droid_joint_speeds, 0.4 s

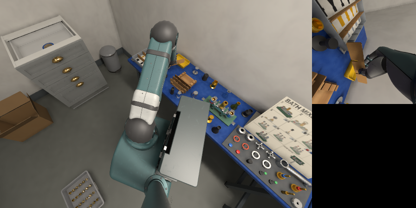R joints 88 53 96 -22 -55, 62 -673 129, -48 -44 -76, 68 -74 0, 0, tips 15 41 123, 21 55 125, 4 56 125. Torso joints 703. Base. Head -71 62. Camera -40 112 856, 15 -44 -88, -95 -33 0

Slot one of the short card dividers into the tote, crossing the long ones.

[0.00, 0.00, 0.00, 0.00, 0.00, 1.00, 0.000, 0.000, 0.000, 0.000, 0.000, 0.000, 0.000, 0.000, 0.000, 0.000, -0.162, -0.008, 0.245, 0.00, 0.00]
